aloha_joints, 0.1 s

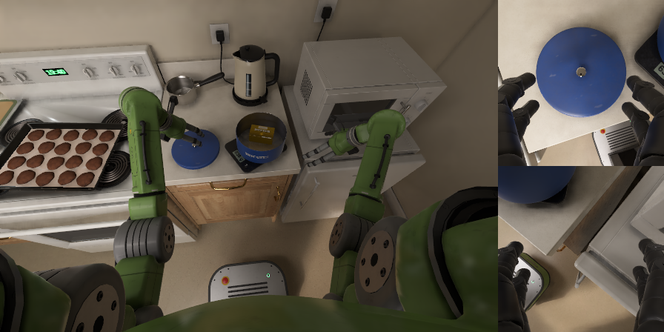R joints 31 -29 93 41 66 -115 61, 512 -317 83, 39 32 -86, 64 -76 1, 126, tips 19 -74 147, 18 74 147, -18 74 147, -18 -74 147. L joints 1 -15 79 55 49 -120 112, 584 175 130, 38 -13 -92, -34 -94 -1, 105, tips 18 60 147, 18 -60 147, -18 -61 147, -18 61 147. Torso joints 769. Camera 100 -8 691, 51 -5 -86, -10 -99 0
[0.026, -0.256, 1.374, 0.968, 0.854, -2.092, 1.955, 0.83, 0.018, 0.060, 0.147, 0.018, -0.060, 0.147, -0.018, -0.061, 0.147, -0.018, 0.061, 0.147, 0.539, -0.509, 1.623, 0.719, 1.156, -2.000, 1.073, 1.00, 0.019, -0.074, 0.147, 0.018, 0.074, 0.147, -0.018, 0.074, 0.147, -0.018, -0.074, 0.147, 0.769]

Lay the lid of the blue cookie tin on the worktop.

[0.039, -0.293, 1.433, 0.973, 0.896, -2.153, 1.984, 1.00, 0.018, 0.071, 0.147, 0.018, -0.074, 0.147, -0.018, -0.074, 0.147, -0.018, 0.074, 0.147, 0.537, -0.504, 1.621, 0.717, 1.154, -1.998, 1.073, 1.00, 0.019, -0.075, 0.147, 0.018, 0.074, 0.147, -0.018, 0.074, 0.147, -0.018, -0.074, 0.147, 0.769]
